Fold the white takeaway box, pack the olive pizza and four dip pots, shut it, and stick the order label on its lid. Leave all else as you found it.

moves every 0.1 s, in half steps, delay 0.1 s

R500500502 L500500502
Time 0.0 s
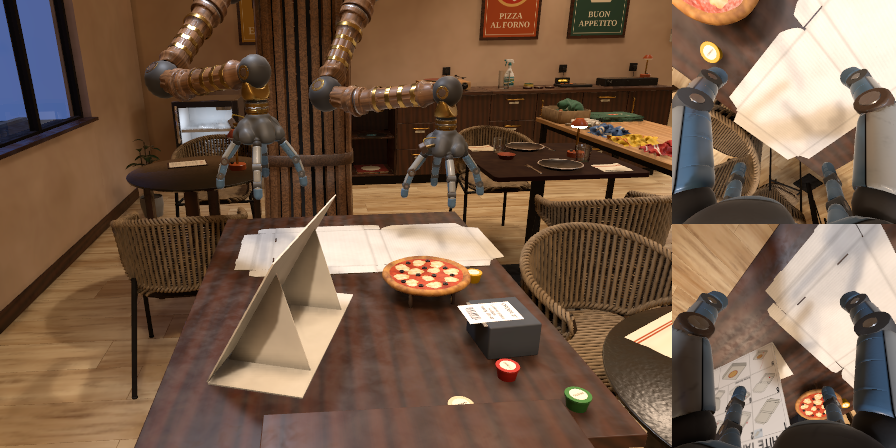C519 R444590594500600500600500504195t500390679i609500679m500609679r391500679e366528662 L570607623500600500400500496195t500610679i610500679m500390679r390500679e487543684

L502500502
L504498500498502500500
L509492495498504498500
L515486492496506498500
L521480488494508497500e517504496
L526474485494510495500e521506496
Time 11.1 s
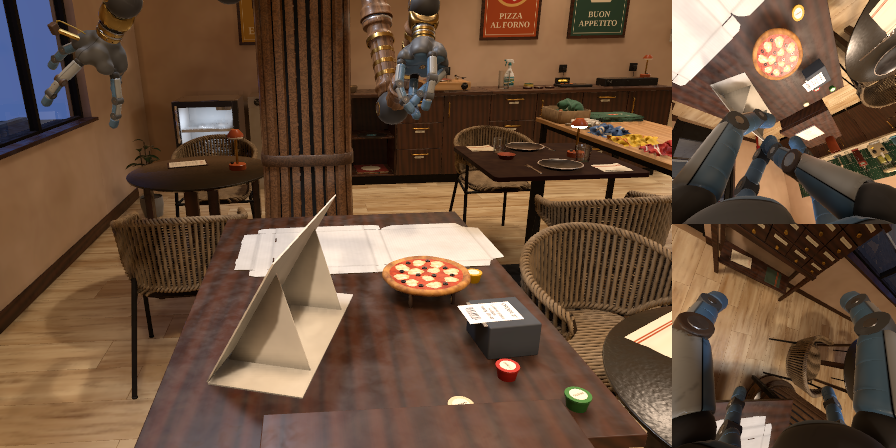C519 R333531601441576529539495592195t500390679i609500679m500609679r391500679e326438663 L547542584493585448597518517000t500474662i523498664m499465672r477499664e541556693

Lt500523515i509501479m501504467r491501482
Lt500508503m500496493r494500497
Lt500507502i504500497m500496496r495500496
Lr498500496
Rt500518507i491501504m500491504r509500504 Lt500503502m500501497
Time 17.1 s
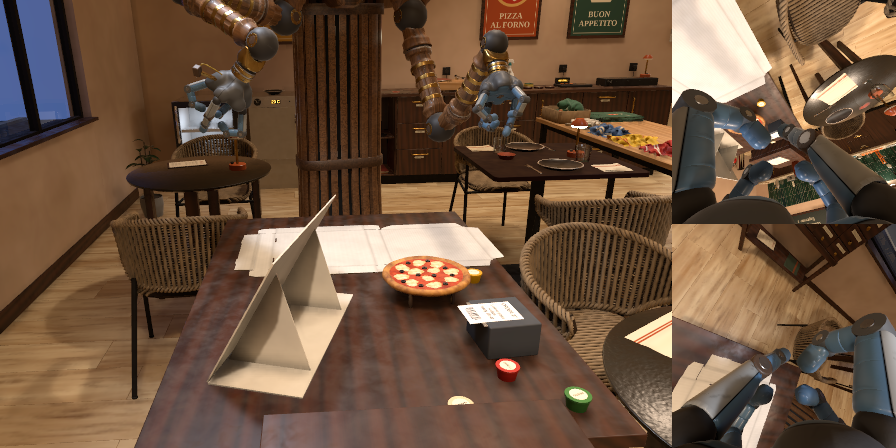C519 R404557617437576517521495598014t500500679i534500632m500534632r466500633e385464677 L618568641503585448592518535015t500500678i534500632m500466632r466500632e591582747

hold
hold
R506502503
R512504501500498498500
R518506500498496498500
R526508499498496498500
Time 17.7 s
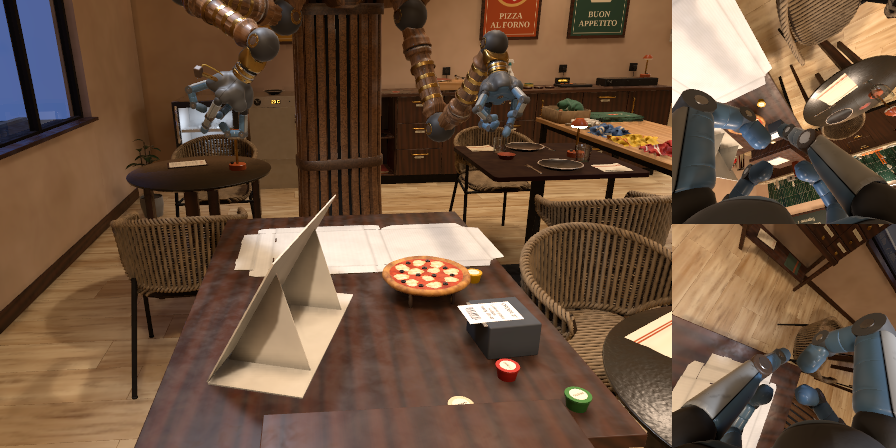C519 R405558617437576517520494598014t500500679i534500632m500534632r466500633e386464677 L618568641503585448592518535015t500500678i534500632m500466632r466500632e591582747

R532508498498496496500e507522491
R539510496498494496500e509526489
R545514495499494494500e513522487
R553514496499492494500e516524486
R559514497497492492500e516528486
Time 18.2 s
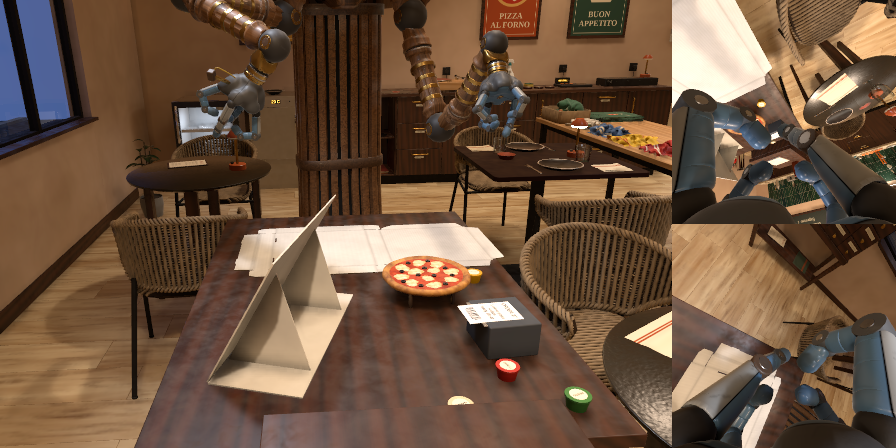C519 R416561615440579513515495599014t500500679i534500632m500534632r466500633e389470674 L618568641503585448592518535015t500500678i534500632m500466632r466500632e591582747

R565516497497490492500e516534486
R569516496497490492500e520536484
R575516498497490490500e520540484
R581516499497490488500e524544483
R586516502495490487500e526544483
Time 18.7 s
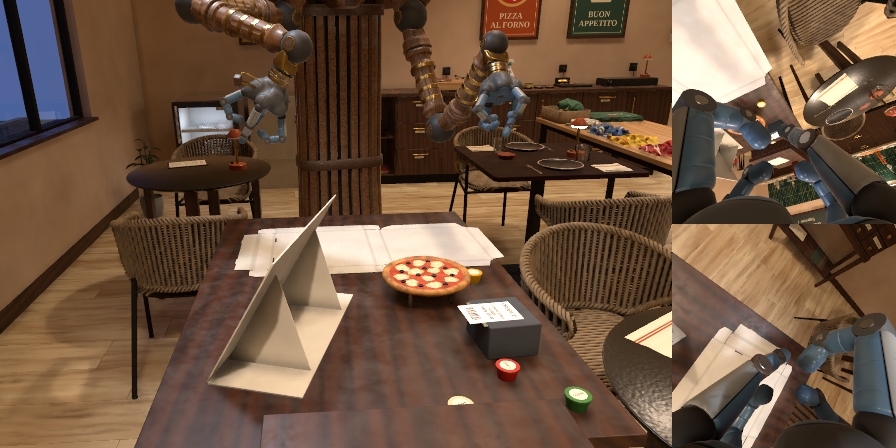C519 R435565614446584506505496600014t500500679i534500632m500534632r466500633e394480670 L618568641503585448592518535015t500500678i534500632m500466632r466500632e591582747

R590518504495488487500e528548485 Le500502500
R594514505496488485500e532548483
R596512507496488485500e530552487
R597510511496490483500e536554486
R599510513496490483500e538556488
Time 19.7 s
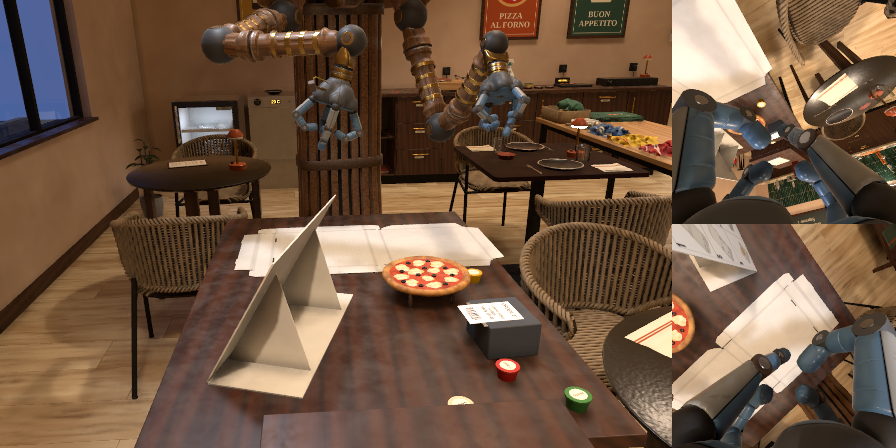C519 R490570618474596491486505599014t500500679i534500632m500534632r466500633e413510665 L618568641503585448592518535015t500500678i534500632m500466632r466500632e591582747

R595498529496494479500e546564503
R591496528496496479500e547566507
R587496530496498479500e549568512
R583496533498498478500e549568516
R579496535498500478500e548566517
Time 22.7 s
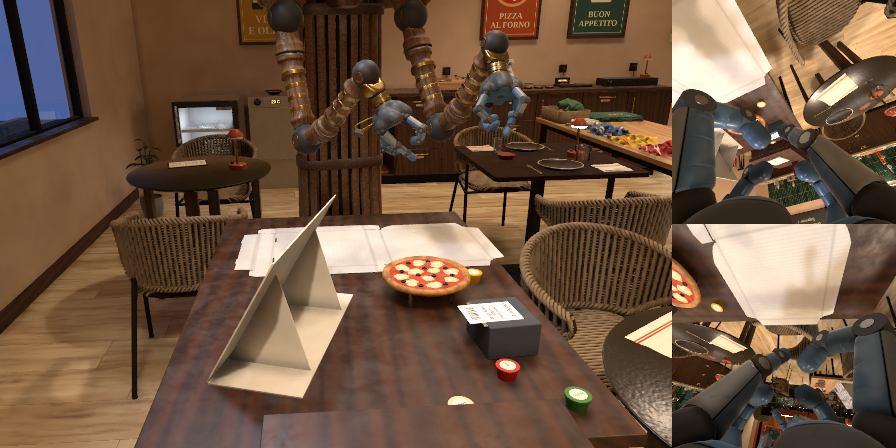C519 R551589652549585482573471563014t500500679i534500632m500534632r466500633e467589735 L618568641503585448592518535015t500500678i534500632m500466632r466500632e591582747

R463540504506528501500e489514543
R461540504506526501500e487512541
R461538504506524501500e488510537
R461536504504522502500e486510533
R461534504504520504500e486508531
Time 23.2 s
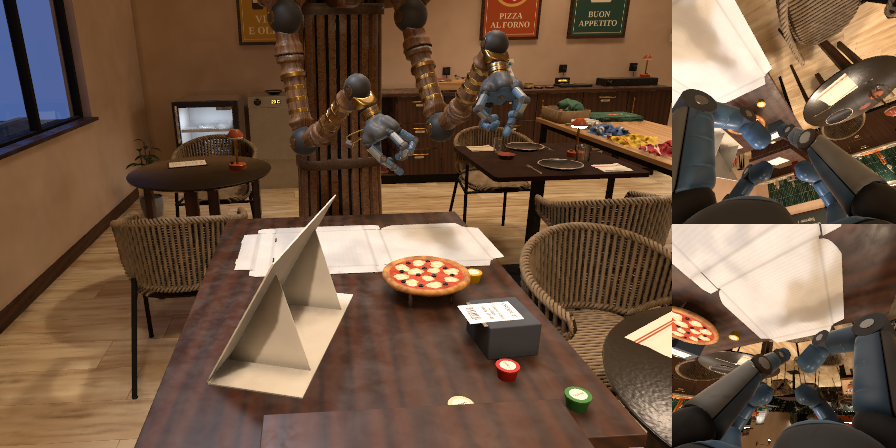C519 R540600652544587477585468541014t500500679i534500632m500534632r466500633e463593746 L618568641503585448592518535015t500500678i534500632m500466632r466500632e591582747

R461530504504520502500e487506527
R463528504502518502500
R466524502502516502500
R468522502502514504500
R474518501500512504500
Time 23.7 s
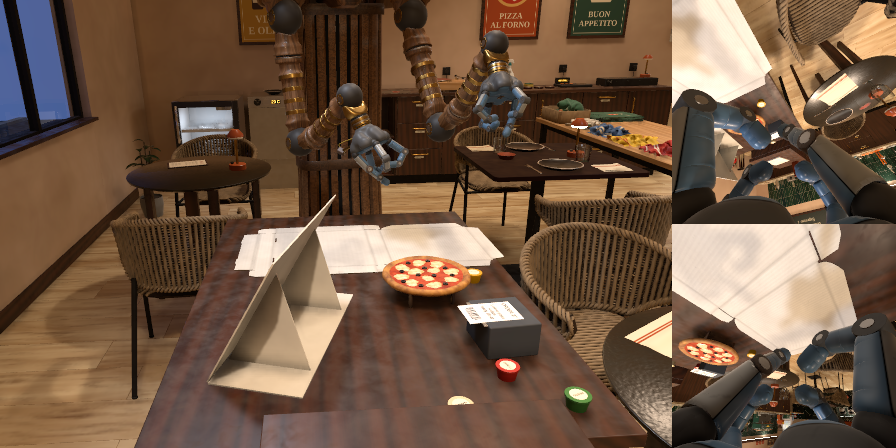C519 R530608652537588472592469525014t500500679i534500632m500534632r466500633e459594753 L618568641503585448592518535015t500500678i534500632m500466632r466500632e591582747

R476516501500510502500
R479514504502508502500
R484510502500506502500
R488508501500506502500
R490506503
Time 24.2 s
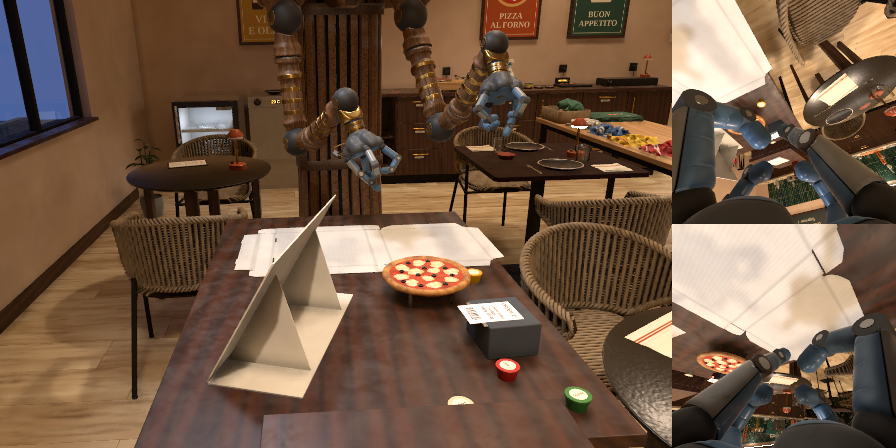C519 R525611652533589469594471517014t500500679i534500632m500534632r466500633e457595755 L618568641503585448592518535015t500500678i534500632m500466632r466500632e591582747

hold
hold
R504502500 L500506502502502502500
R527512497 L502530502507510509500
R551522496 L504554502512518515500
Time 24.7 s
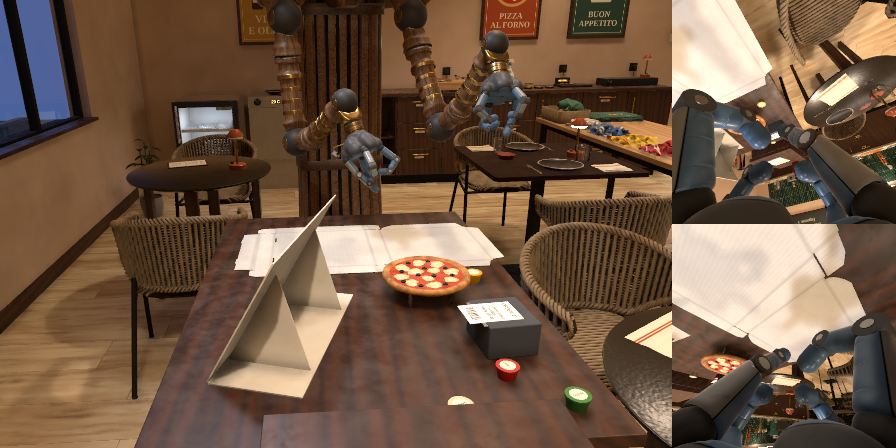C519 R525612652532589469594471516014t500500679i534500632m500534632r466500633e457595755 L618569641501586449592519534015t500500678i534500632m500466632r466500632e591581747

R565526495 L508568501516522518500
R565524493 L508568501516522518500
R561526493e528496487 L506568501516522518500
R561526495498500498500 L504566502516522520500
R563526495 L504568502516522520500
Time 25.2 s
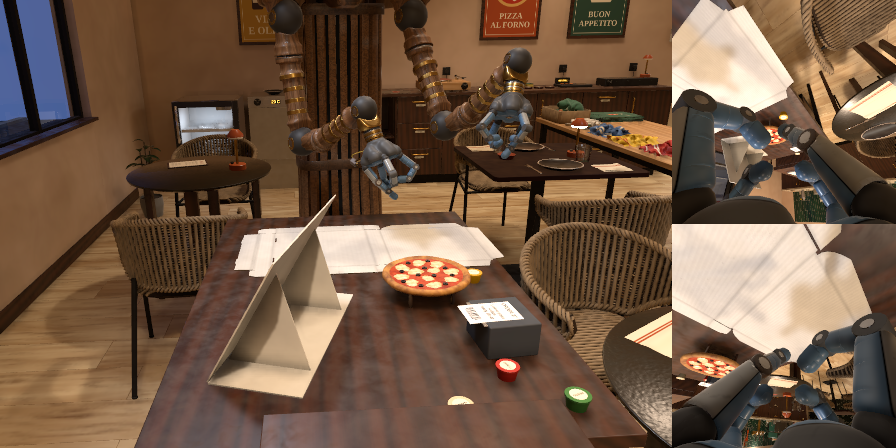C519 R542619650532590470594471516014t500500679i534500632m500534632r466500633e464593750 L619588641477591465593531518015t500500678i534500632m500466632r466500632e596579744

R561526493 L506568501516522518500
R559530495 L506568501516520518500
R555534492 L504570500514518518500
R553536492 L504574502512516515500
R551538492 L502578502509514513500
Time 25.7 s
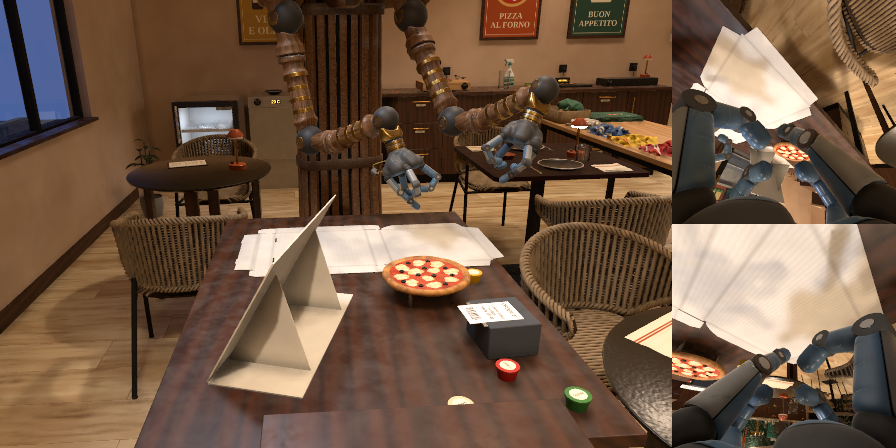C519 R559627648532590469594471516014t500500679i534500632m500534632r466500633e472591745 L620607642455588485589546506015t500500678i534500632m500466632r466500632e602574739

R549542489 L502584502507510511500
R547544489 L500588500503506508500
R544546489 L500586502501502506500
R540544488 L498580502499500506500
R523528495 L498552502
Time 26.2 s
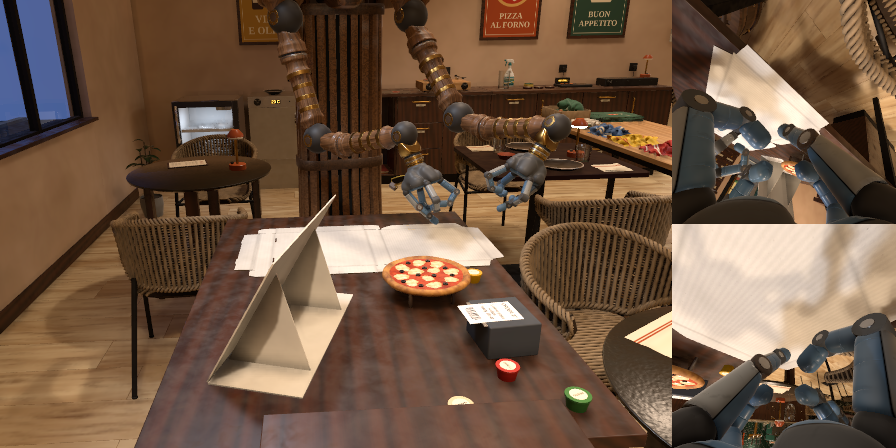C519 R573639644532590469594471516014t500500679i534500632m500534632r466500633e479588740 L620631642445583493583555502015t500500678i534500632m500466632r466500632e605571736

L500524502
R498500504
hold
L498500500500500500500
R498502500
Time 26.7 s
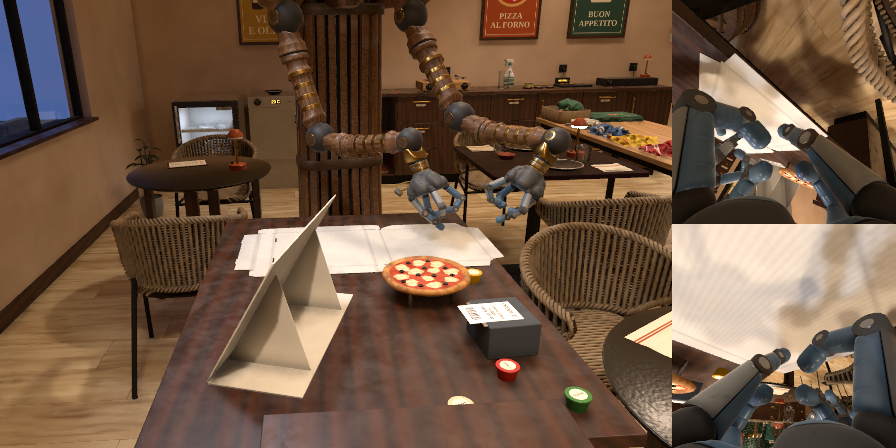C519 R575641644533589469594471516014t500500679i534500632m500534632r466500633e479588740 L620636642444583492583556502015t500500678i534500632m500466632r466500632e605571736

hold
hold
hold
hold
R496500500
hold
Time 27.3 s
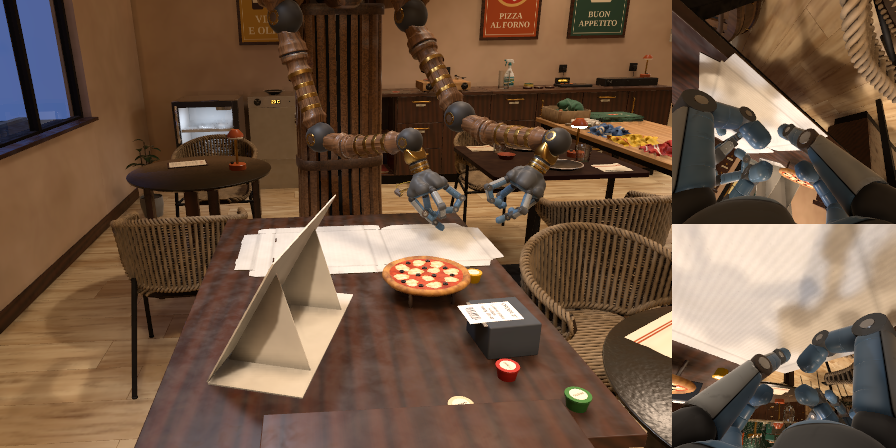C519 R575641644533589469594471516014t500500679i534500632m500534632r466500633e479588740 L620636642444583493583556502015t500500678i534500632m500466632r466500632e606571736

hold
hold
R500514502 L500528504
R502528504 L500558504
R502532504 L502570504
R502532502 L502566502
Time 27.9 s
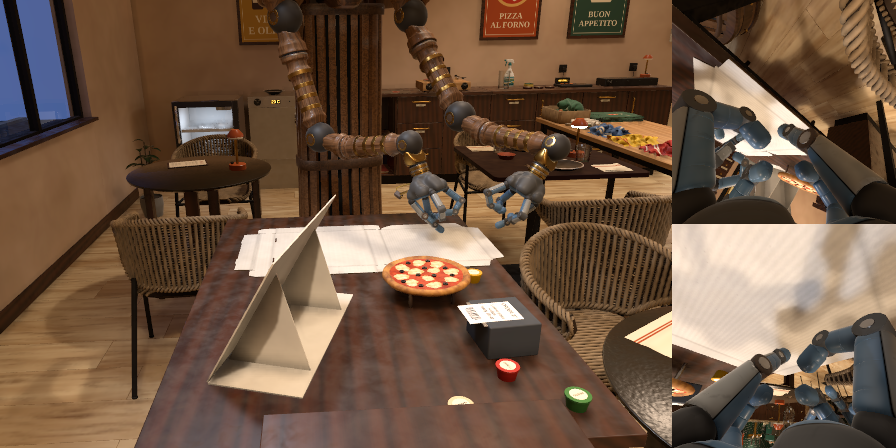C519 R575646644533589469594471516014t500500679i534500632m500534632r466500633e479588740 L620646642444582493582557502015t500500678i534500632m500466632r466500632e607569735

R502532502 L502566504
R502532504 L500562504
R502532504 L486538502
R500534504 L468512500
R499530506t500493504 L462502498
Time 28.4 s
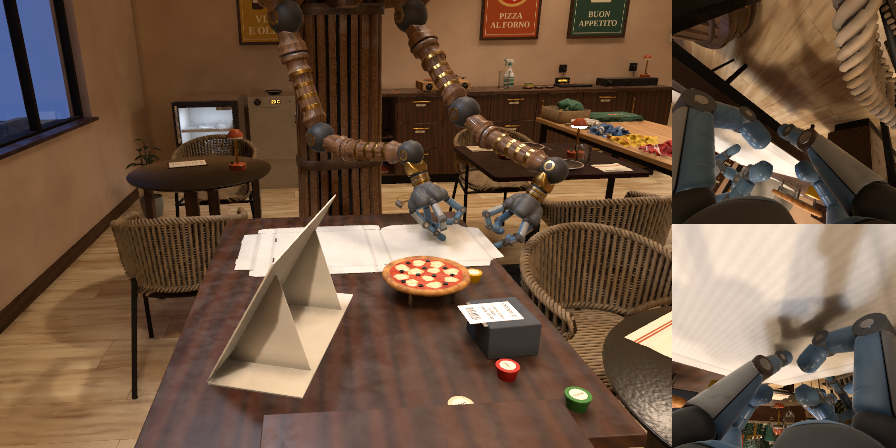C519 R576652644533589468594471516006t500508674i534500632m500534632r466500633e479588740 L619658642444582493582557502015t500500678i534500632m500466632r466500632e606568733

Rt500491506 L464502500
Rt500487508 L478500500
Rt500486509 L492502501
Rt500487508
Rt500485509
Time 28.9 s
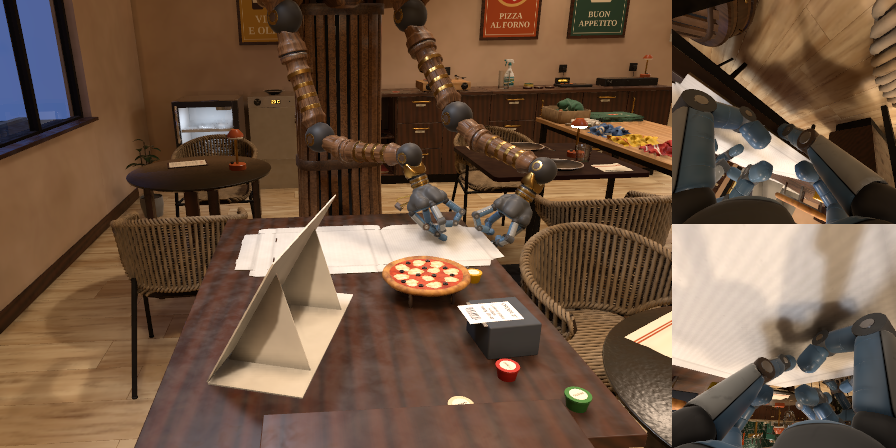C519 R576653643534589468594470516003t500511672i534500632m500534632r466500633e479588740 L612658642444583493583556502015t500500678i534500632m500466632r466500632e603571735

Rt500480511
Rt500482510
Rt500480511
Rt500479512 L500500500
Rt500474513
hold
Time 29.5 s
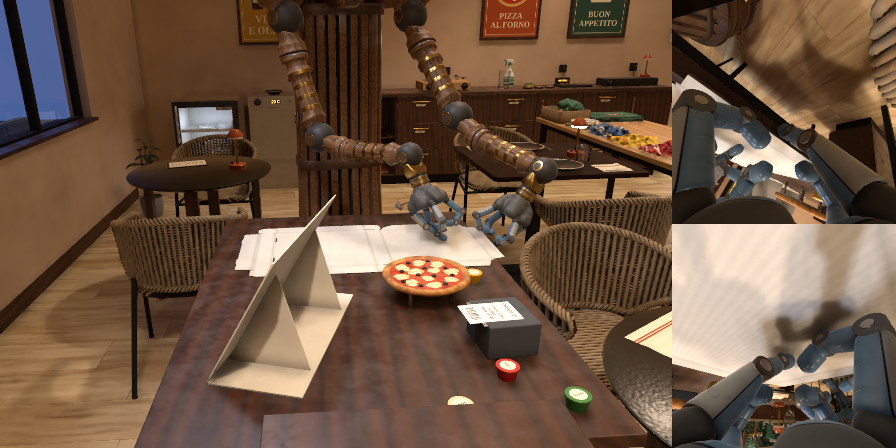C519 R576652644534588468594469516005t500509673i534500632m500534632r466500633e479588740 L613658642444583493583556502015t500500678i534500632m500466632r466500632e603570734

Rt500473513
Rt500475513
Rt500475513 L500494500
Rt500473513 L498480500
Rt500468514 L498472500t500499500
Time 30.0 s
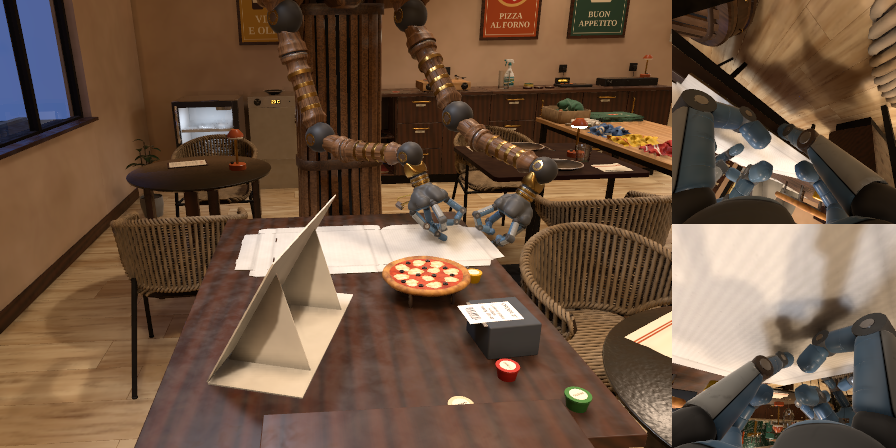C519 R576652644534588468594469516007t500507674i534500632m500534632r466500633e479588740 L613657642444583493583556502016t500501679i534500632m500466632r466500632e603571735

Rt500467514 L498472500t500498500
Rt500466515 L498474500500500500500t500497499
L500478500500500498500t500492496
Rt500467515 L498480500500500496500t500492496
L492480499500500496500t500491495
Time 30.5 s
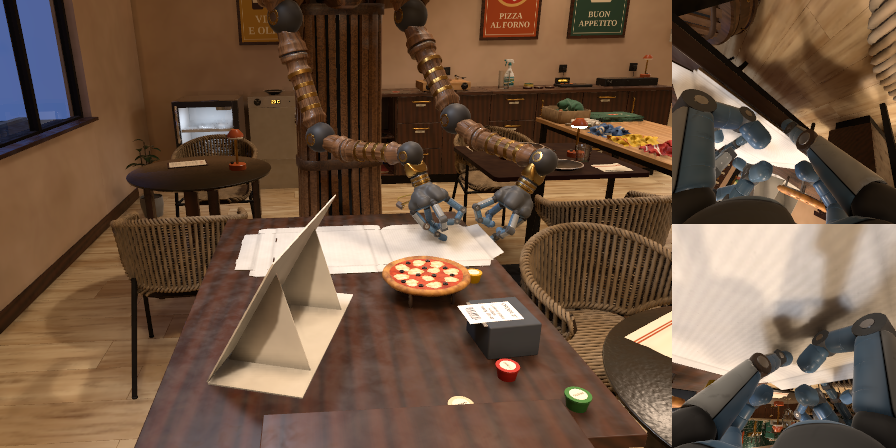C519 R577652644535588468594469516010t500504675i534500632m500534632r466500633e479588740 L612651642446584493584555502022t500508683i534500632m500466632r466500632e602573737

Rt500469513 L484482498499500494500t500489494
Rt500468513 L478488500499500492500t500487493
L472492499501500492500t500486493
Rt500468514 L468496498501500492500t500485492
Rt500468514 L470502501501500494500t500484491
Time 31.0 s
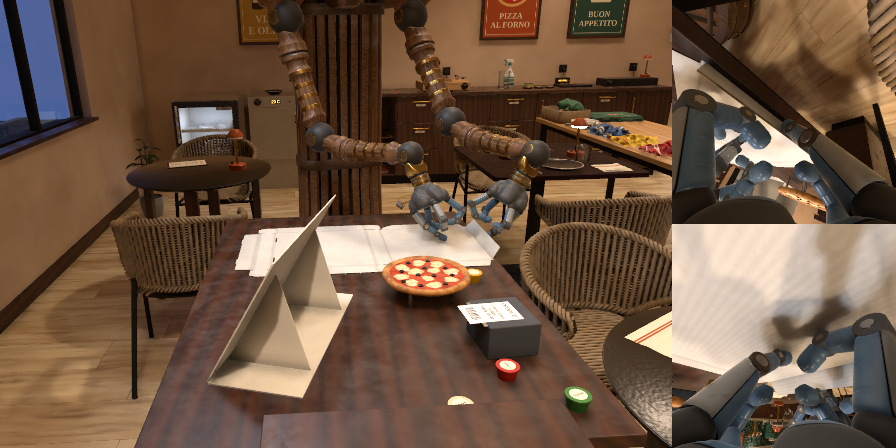C519 R577652644535588468594469516011t500503675i534500632m500534632r466500633e479588740 L609647642452587492587548503021t500507682i534500632m500466632r466500632e597577741

Lt500484491
Rt500469514 Lt500485491
Rt500470514 L492504501t500486492
Rt500471514 Lt500487492
R492530503t500472513
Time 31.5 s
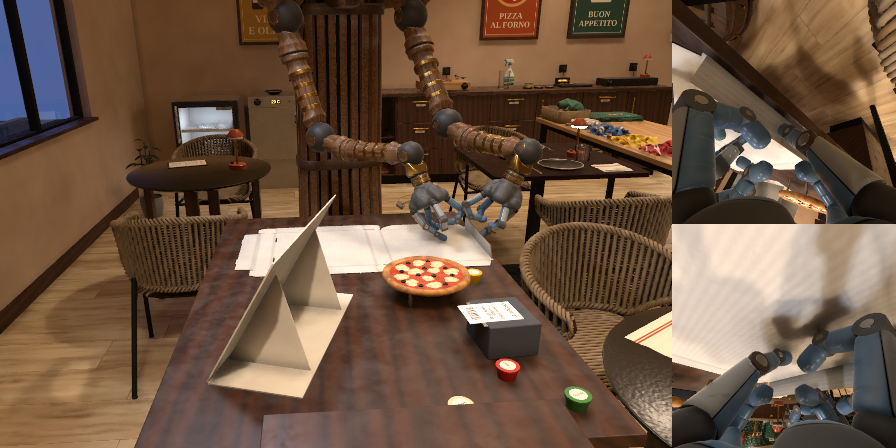C519 R577652644535588468594469516011t500503675i534500632m500534632r466500633e479588740 L606647642454588492589546503013t500498678i534500632m500466632r466500632e596578742

Rt500475512
Rt500476512 Lt500492495
Rt500478511
Lt500494496
Rt500476512 Lt500495497
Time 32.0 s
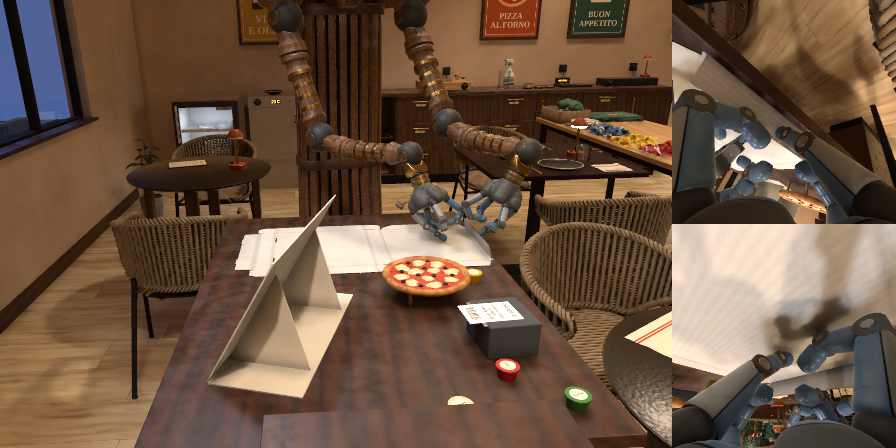C519 R576652644534588468594469516008t500506674i534500632m500534632r466500633e479588740 L606647642454588492588547503011t500496677i534500632m500466632r466500632e596578741

Rt500474513 L490504501t500496497
L484508500500502498500
L480512502500502496500t500496498
Rt500475513 L478518502500500496500t500497498
L474524501t500498499
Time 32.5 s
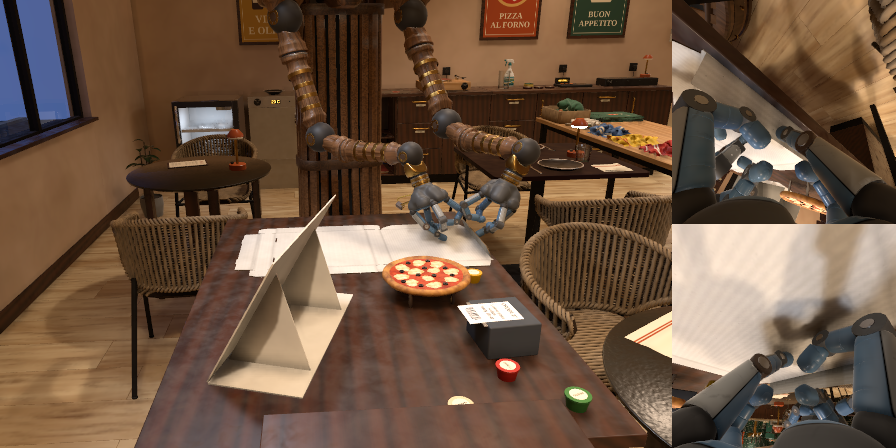C519 R577652644534588468594469516008t500506674i534500632m500534632r466500633e479588740 L605648641456589492590545502011t500496677i534500632m500466632r466500632e594578742

Rt500476512 L472530501502500498500
Rt500475512 L474530501t500501500
Rt500474512 L480524502t500503502
Rt500473513 L490518503
Rt500472513 Lt500508505
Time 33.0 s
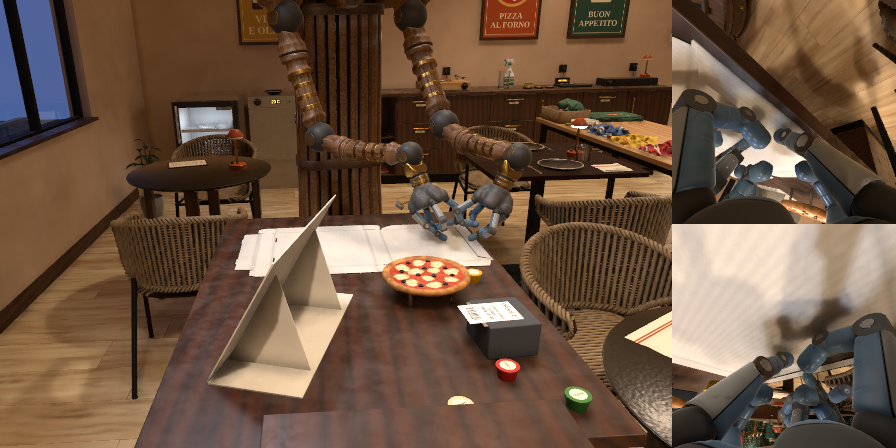C519 R576652644534588468594469516007t500507674i534500632m500534632r466500633e479588740 L600652641457590493590543503006t500491673i534500632m500466632r466500632e593579742

Rt500471513 Lt500507505
Rt500471513 L494512503500500500500t500509505
Rt500471513
R496508504t500473513 Lt500510506
R494474503 Lt500513507
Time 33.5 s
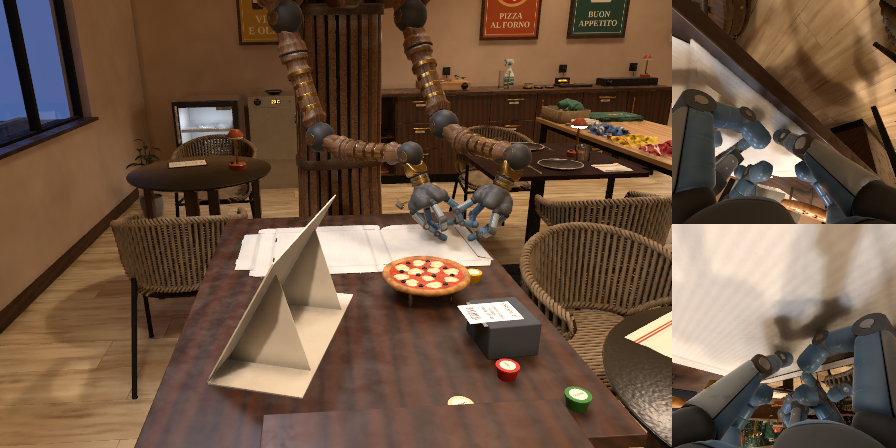C519 R577651644534589469594469516012t500503677i534500632m500534632r466500633e480588740 L600652641456590493590544503005t500491673i534500632m500466632r466500632e593579742

R470452497t500475511 Lt500514508
R439448485500498502500t500483506
R427452472500492502500t500510496 L492484503t500517510
R434460462500484504500t500520492e493498491 L490444503500500500500t500519510
R449468456499476506500t500520492 L496422514t500516508
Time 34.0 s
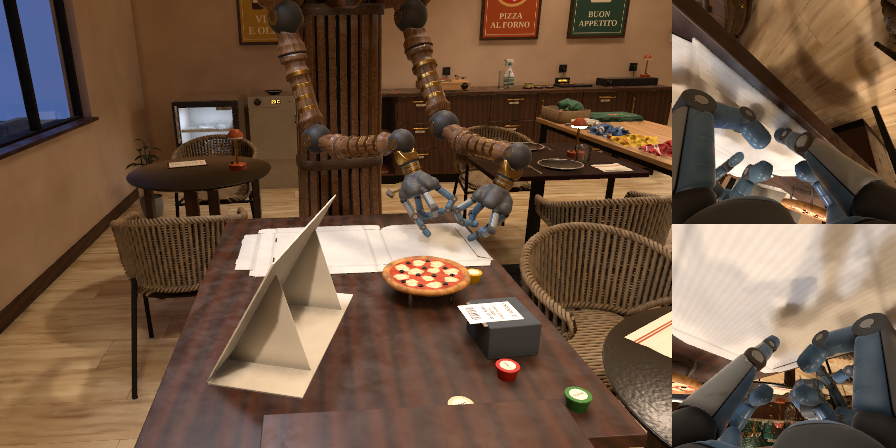C519 R565640640534589470594471520030t500484686i534500632m500534632r466500633e475589740 L599648641456590493590544503016t500501680i534500632m500466632r466500632e592580743

R461472453499470506500t500511495 L508426533500498502500
R463476450497466508500 L508448551500494502500t500506502
R466476448497464508500 L499468562498486498500t500492496
R466476448497466506500 L483484562497478494500t500488494
R466476448499466506500 L467492559495472487500t500488495
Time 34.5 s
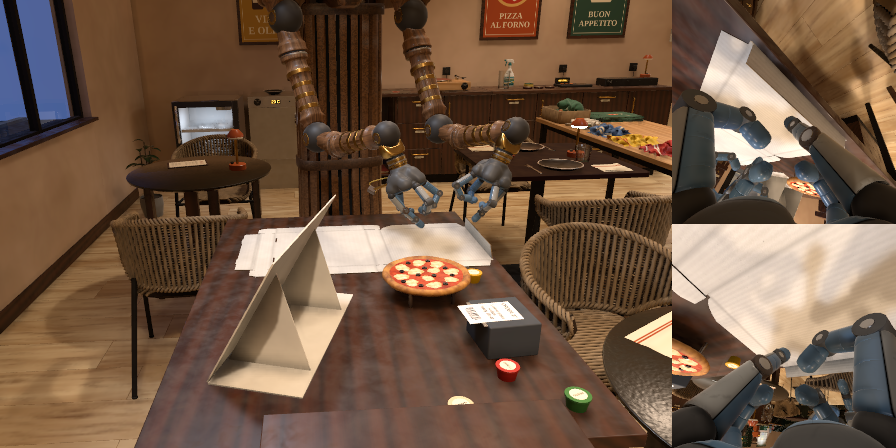C519 R555632626536591479585477548014t500500679i534500632m500534632r466500633e478585729 L600632652459590487590542509024t500509683i534500632m500466632r466500632e587587757

R464482444499470508500 L460496556494470483500t500494497
R463488437497476506500 L458498554494468483500
R460500429498484504500 L456498553494468485500
R459510419500492502500 L456496553494468485500
R457516413 L458496554494468483500
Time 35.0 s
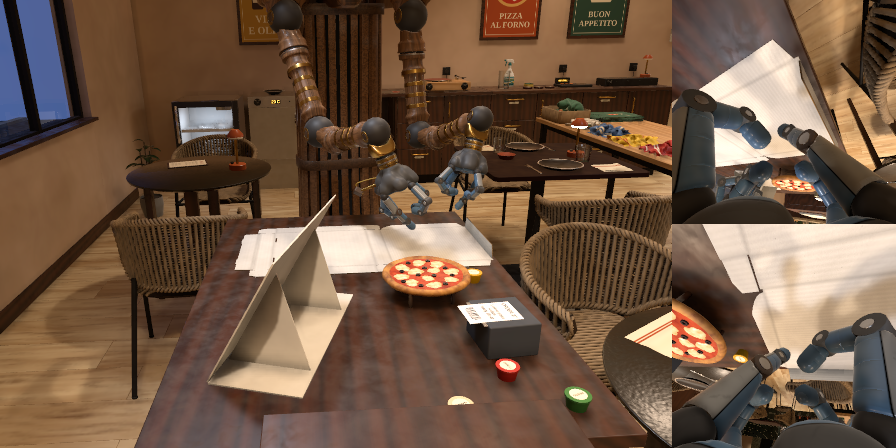C519 R545629608536592487572482567014t500500679i534500632m500534632r466500633e480575711 L590630665479594472589530534015t500500679i534500632m500466632r466500632e571595782

R456518411 L456496551494468483500
R467514434 L456496551494470483500
R485506472 L452496549494470483500
L443500544494476485500
L428506534495484489500
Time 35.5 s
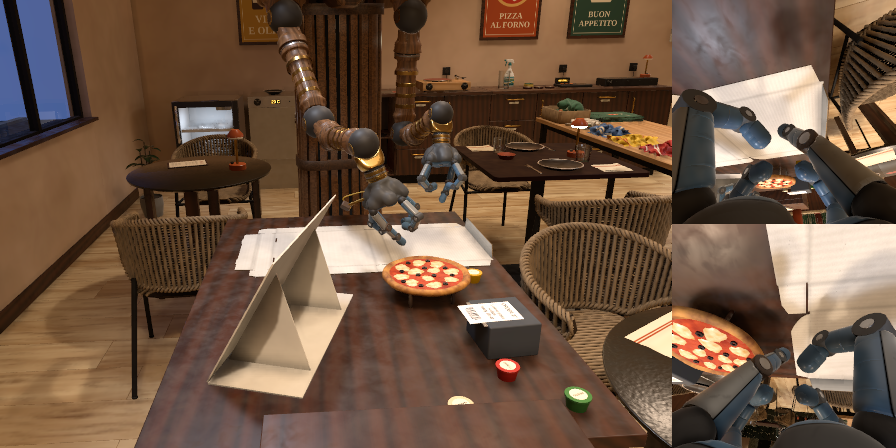C519 R537632592536592487572481567014t500500679i534500632m500534632r466500633e479568700 L578628678503593464579520558015t500500679i534500632m500466632r466500632e561595803

L411512522498492496500
L400516515500496498500
L396518512
L394518512
L398516513
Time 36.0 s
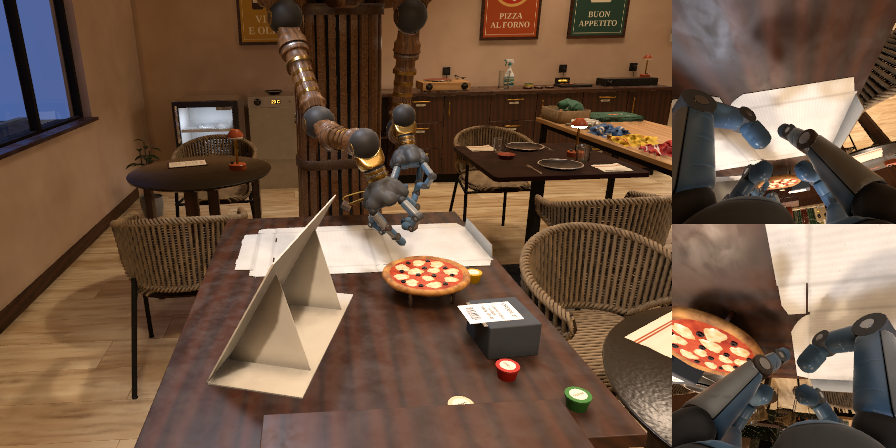C519 R538633592536592487572482567014t500500679i534500632m500534632r466500633e479568700 L552631683509592463576517562015t500500679i534500632m500466632r466500632e559594808

L404516511
L429512508
L461506506
L485504504
hold
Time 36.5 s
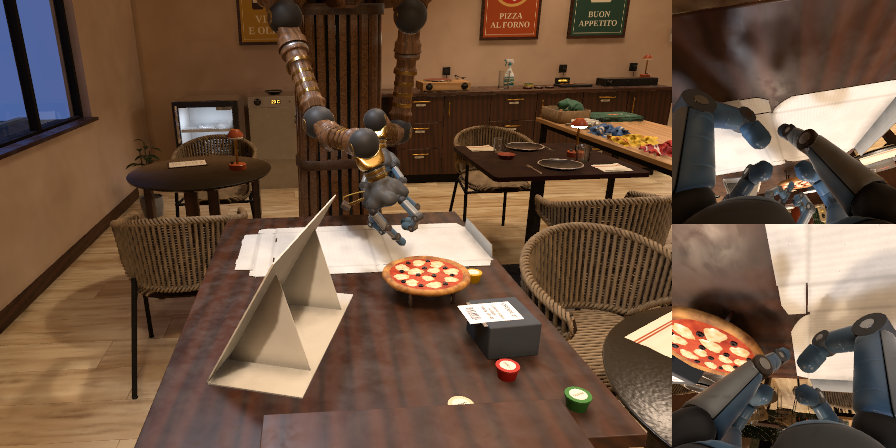C519 R538633592536592487572482567014t500500679i534500632m500534632r466500633e479568700 L534634684510592463576517562015t500500679i534500632m500466632r466500632e560595806

hold
hold
hold
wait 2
R502502502
hold
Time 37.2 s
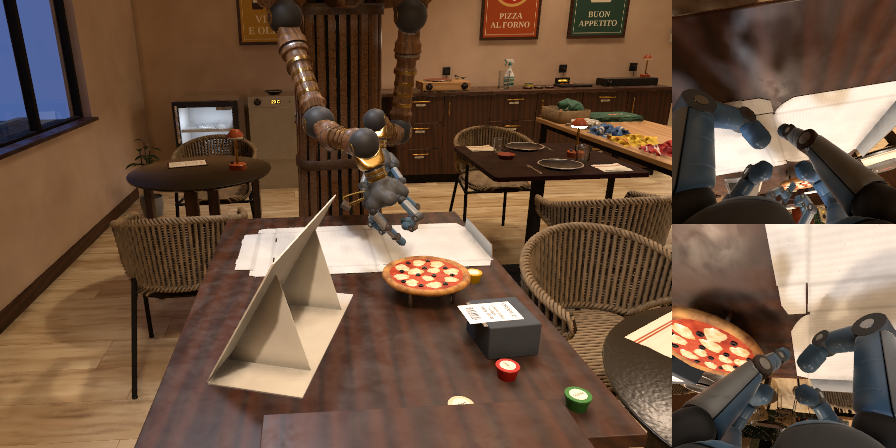C519 R538633592536592487572482567014t500500679i534500632m500534632r466500633e479568700 L534634684509592463576518562015t500500679i534500632m500466632r466500632e560595806

hold
R500502500 L500504502
R500520500 L500522502
R500538502 L500544500
R500546502 L500552500
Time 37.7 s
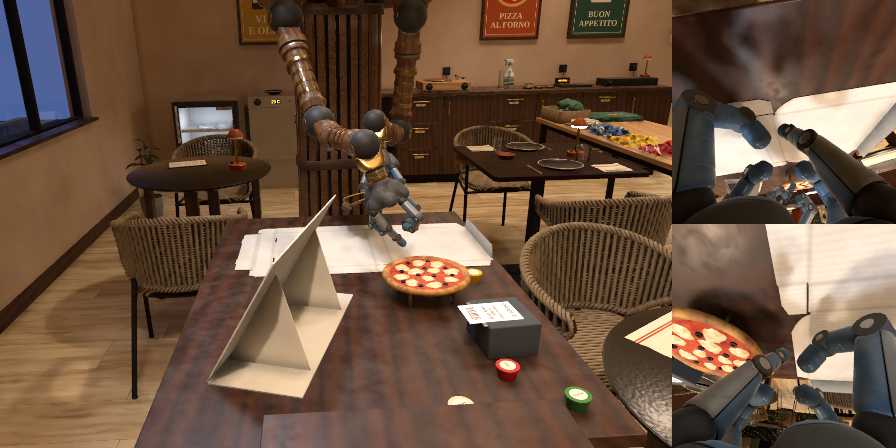C519 R538637592536592487572482567014t500500679i534500632m500534632r466500633e480568700 L534639684509592463576517562015t500500679i534500632m500466632r466500632e560595807

R500546502 L502550500
R500546502 L502544502
R500544502 L500538502
R500536502 L500528502
R500526502 L500520502
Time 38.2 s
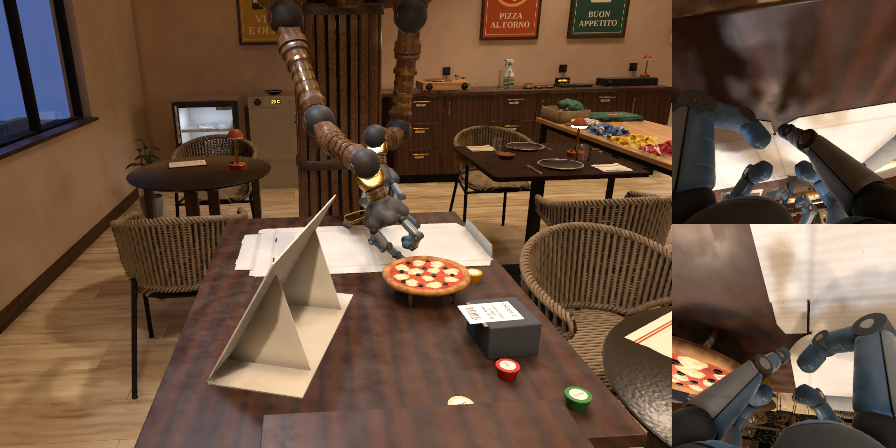C519 R538648592536592487572482567014t500500679i534500632m500534632r466500633e479566698 L534649684509592463576517562015t500500679i534500632m500466632r466500632e559594809

R500520502 L500516502
R498518502 L500516502
Rr499499500 L498514502t500500501
R500512504t500498501
Lt500504503
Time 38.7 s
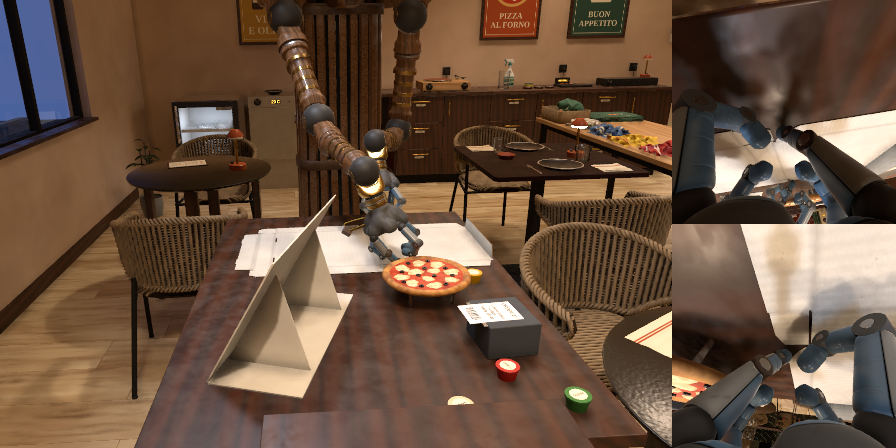C519 R538651592536592486572482567012t500502677i534500632m500534632r466500632e479566698 L534652684509592462576518562010t500495676i534500632m500466632r466500632e559594809

Rt500496502 Lt500503501
R501510508 L498510500t500509504
R496508514t500495503 L495508493
R490506521t500495503 L490506485
R487504525t500494503 L488506479
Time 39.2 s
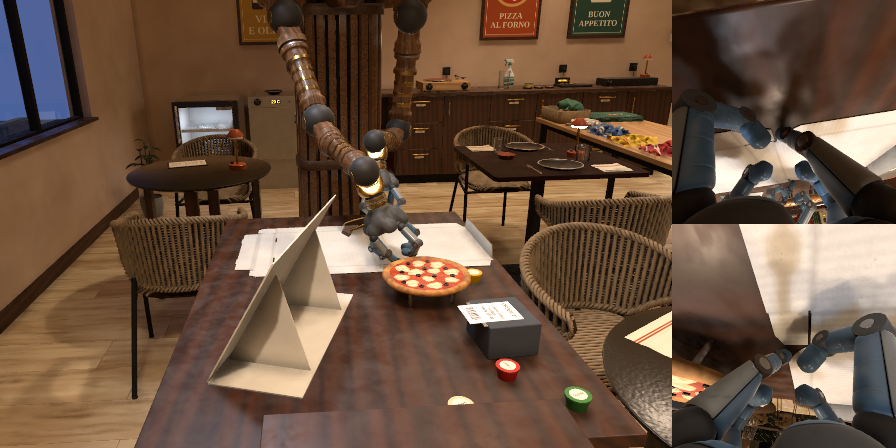C519 R538651593536592486572482567012t500502677i534500632m500534632r465500632e479568700 L534652683509592462576518562012t500497677i534500632m500466632r466500632e560595807

R485504528t500494503 L488504483t500507504
R476506538 L483506506500502500500t500507504
R466506549500502500500e484542555 L481506530t500507504
R458506552500504500500 L481508544500504500500
R454506549502506500500 L485508547
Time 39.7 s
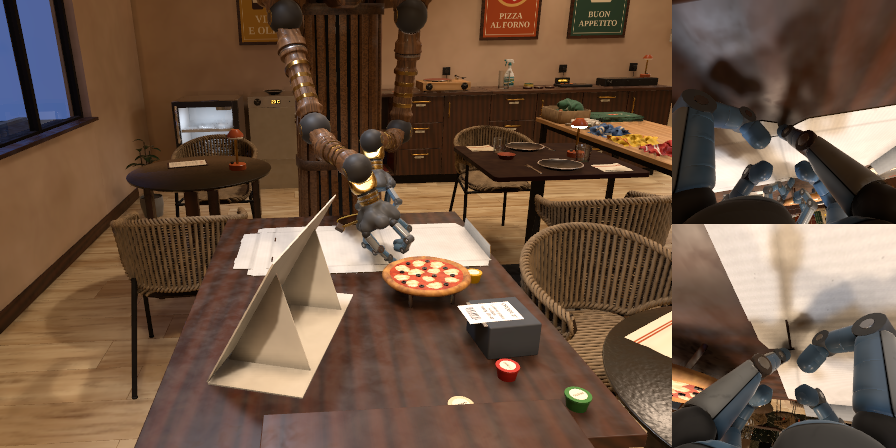C519 R531651601536592485573482566015t500500679i534500632m500534632r465500632e474578713 L530651684509592462577518561014t500499678i534500632m500466632r466500632e559594809

R445508542502508500500 L493508542502506500500
R437508537502510500500 L500508532502508500500
R432508533502512500500 L505508523502508500500
R428508530502514500500 L506508517502510500500t500508504
R422508528502514500500 L509508507500512500500
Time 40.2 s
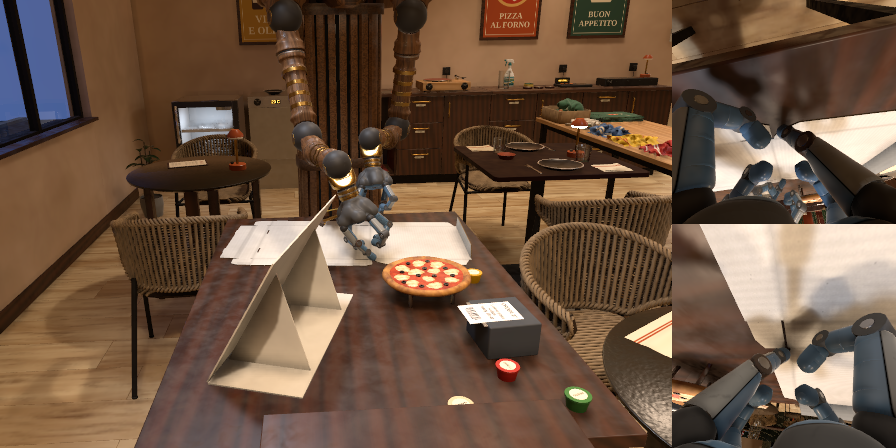C519 R515651611535592482579482559014t500500679i534500632m500534632r465500632e466586726 L529651692506592462581518556013t500499678i534500632m500466632r466500632e559593817

R421508525502516502500 L510508499500512500500t500509504
R419506523502516502500 L513506489500510498500
R417508523502516500500 L514506481500510498500t500510505
R417508523502518500500 L513506473502512500500
R417506525502518500500 L510508467502514500500
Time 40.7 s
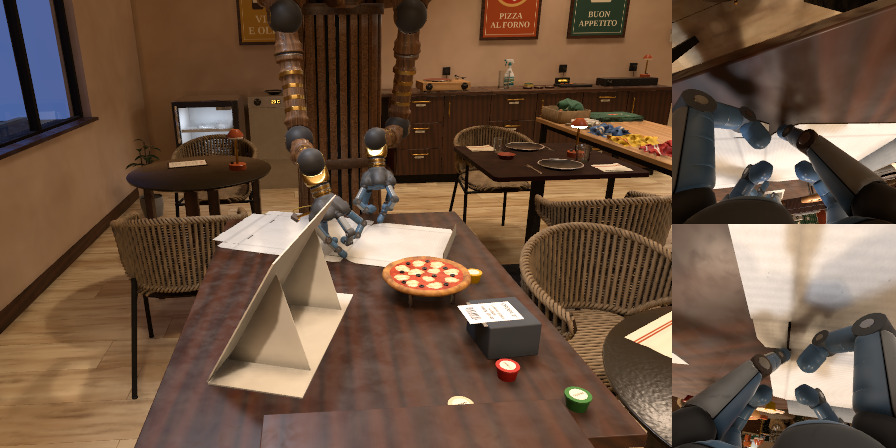C519 R494651616532592477587482546014t500500678i534500632m500534632r465500632e458591736 L531651689502592461587518547014t500499678i534500632m500466632r466500632e560593815

R419506525502518500500 L508508461500514498500t500509505
R420506527502520502500 L507508456500512500500
R424506530500520502500 L505508452500512500500
R426506530500518500500 L504510450500514500500t500511505
R430506532502518500500 L500510448500514500500t500508503
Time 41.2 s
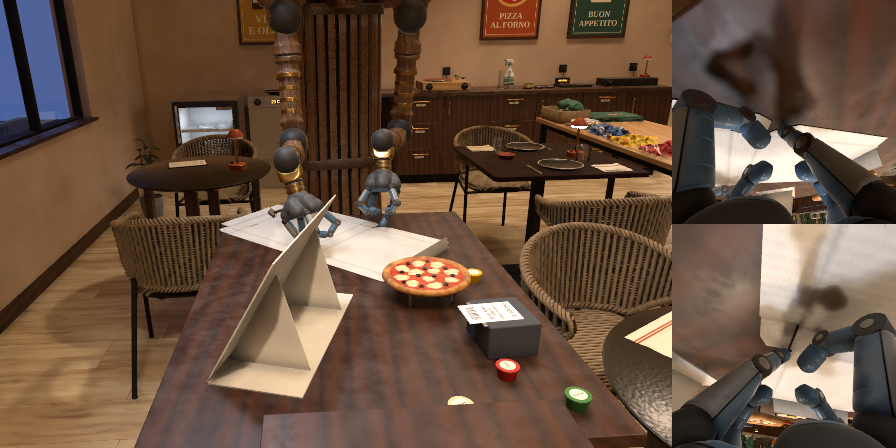C519 R472651622527592472594482530014t500500679i534500632m500534632r465500632e452593747 L533651678497592462592518536015t500500679i534500632m500466632r466500632e562595804

R434506535502518500500t500495503 L496510445500512500500
R441508538502518500500 L494510447500512500500t500509504
R445508538502518502500 L492508449500512500500
R451508539502516502500 L489508451500512500500t500508504
R456508537500514500500t500494503 L487510452500510500500
